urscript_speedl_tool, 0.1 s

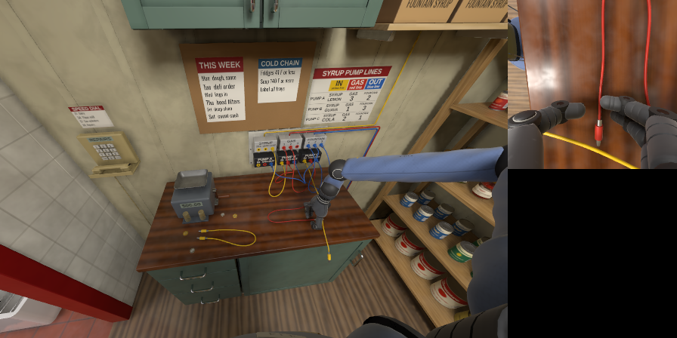R 305 811 510, -10 99 1, -3 -1 100, 31, tips 0 -22 159, 15 21 160, -15 43 176. Base. Camera 1733, 0 65 76, 100 0 0

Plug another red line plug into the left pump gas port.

speedl(in_tool([-0.012, 0.023, -0.014, 0.01, -0.09, -0.08]), a=5)
rq_move(210)
set_thumb([0.000, 0.000, 0.000])
set_index([0.000, 0.000, 0.000])
set_middle([0.000, 0.000, 0.000])
set_base([0.000, 0.000, 0.00])
